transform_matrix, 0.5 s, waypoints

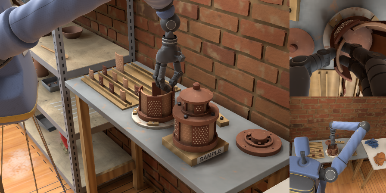R 701 -131 120, -4 -3 -100, -92 -38 5, 4, tips 0 -14 177, 15 13 178, -15 13 178. Base. Camera 331 -1576 826, 16 88 -45, 98 -20 -3
matrix: 0.382 -0.923 -0.044 0.701 -0.924 -0.381 -0.030 -0.131 0.011 0.052 -0.999 0.120; gripper: 0.004; thumb: 0.000 -0.014 0.177; index: 0.015 0.013 0.178; middle: -0.015 0.013 0.178
base: 0.000 0.000 0.000

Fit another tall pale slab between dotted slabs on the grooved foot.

matrix: 0.383 -0.922 -0.048 0.703 -0.924 -0.382 -0.024 -0.131 0.004 0.054 -0.999 0.117; gripper: 0.000; thumb: 0.000 -0.003 0.172; index: 0.015 0.004 0.175; middle: -0.015 0.004 0.174
